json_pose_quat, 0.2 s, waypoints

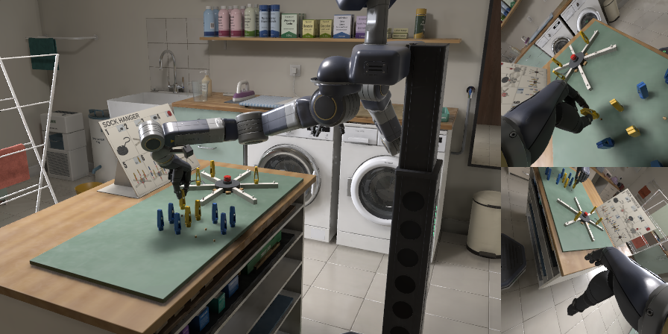R 270 -401 173, 0 0 -100, 71 71 0, 96, tips 15 -12 123, 21 106 124, 4 106 125, -13 107 122, -28 104 102. L 546 241 89, 0 0 -100, -1 100 0, 2, tips 15 -33 124, 16 -57 125, 7 -43 69, -10 -40 61, -21 -40 55. Base. Camera -248 1390 603, 42 -86 -30, -90 -43 -1
{"right": {"position": [0.270, -0.401, 0.173], "rotation": [0.001, 0.381, 0.924, 0.002], "gripper": 0.096, "thumb": [0.015, -0.012, 0.123], "index": [0.021, 0.106, 0.124], "middle": [0.004, 0.106, 0.125], "ring": [-0.013, 0.107, 0.122], "little": [-0.028, 0.104, 0.102]}, "left": {"position": [0.546, 0.241, 0.089], "rotation": [0.002, -0.004, 1.000, -0.001], "gripper": 0.002, "thumb": [0.015, -0.033, 0.124], "index": [0.016, -0.057, 0.125], "middle": [0.007, -0.043, 0.069], "ring": [-0.010, -0.040, 0.061], "little": [-0.021, -0.040, 0.055]}, "base": [0.000, 0.000, 0.000]}

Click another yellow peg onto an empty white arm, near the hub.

{"right": {"position": [0.270, -0.402, 0.172]}, "left": {"position": [0.543, 0.208, 0.114], "rotation": [0.001, -0.003, 1.000, 0.000], "gripper": 0.000, "thumb": [0.015, -0.040, 0.122], "index": [0.017, -0.050, 0.123], "middle": [0.007, -0.043, 0.066], "ring": [-0.010, -0.040, 0.058], "little": [-0.021, -0.040, 0.053]}}
